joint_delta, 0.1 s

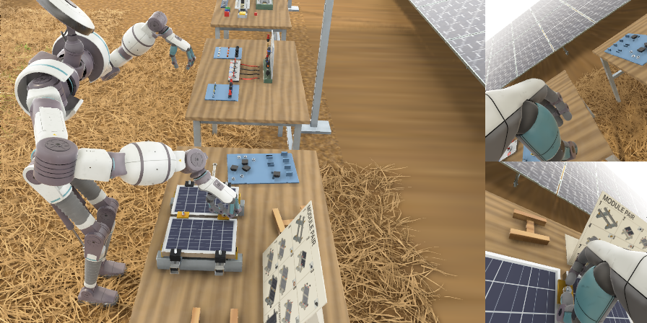R joints 115 70 -112 105 51 -57 72, 724 -462 116, -1 -1 -100, 93 -36 0, 5, tips 24 40 133, 27 76 135, 9 54 91. L joints 4 56 49 133 69 -96 14, 444 524 291, 1 0 -100, -100 0 -1, 40, tips 21 -28 153, 33 -89 155, 9 -88 155. Torso joints 503. Base. Camera 807 -1739 1232, -1 83 -56, 100 3 2

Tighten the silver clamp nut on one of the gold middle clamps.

R515521482474599630264499t500500500i500499500m499501501 L500501499499499500500499t500500500i500500500 B500500500
